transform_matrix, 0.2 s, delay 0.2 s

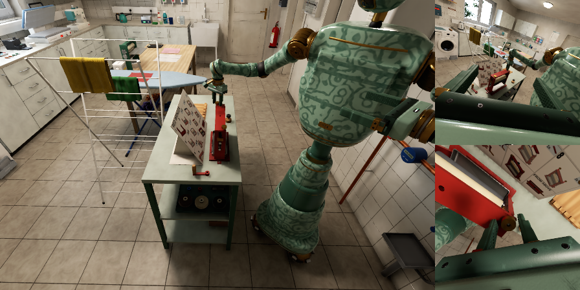R 190 -599 239, -1 1 -100, 2 -100 -1, 40. L 438 102 593, -21 -98 -7, -97 20 9, 110. Base. Camera 1022 149 834, -58 -51 -64, -68 74 2
right matrix: 1.000 0.022 -0.005 0.190 0.022 -1.000 0.007 -0.599 -0.005 -0.007 -1.000 0.239; gripper: 0.040
left matrix: 0.074 -0.975 -0.210 0.438 -0.088 0.203 -0.975 0.102 0.993 0.091 -0.071 0.593; gripper: 0.110
base: 0.000 0.000 0.000

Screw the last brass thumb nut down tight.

right matrix: 1.000 0.014 -0.006 0.190 0.014 -1.000 0.007 -0.599 -0.006 -0.007 -1.000 0.238; gripper: 0.000
